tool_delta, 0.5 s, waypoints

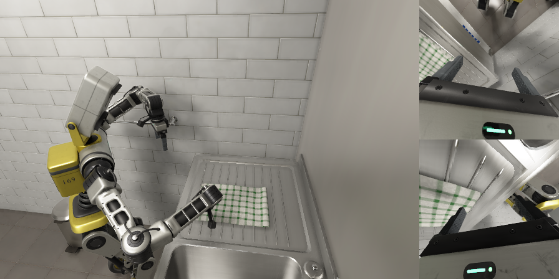R -89 819 684, -39 86 33, -77 -11 -63, 110. L -252 644 980, 0 100 0, -45 0 89, 110. Camera 881, -1 54 84, 100 3 0

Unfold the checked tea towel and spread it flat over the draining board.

R409384566506523560500 L500500500
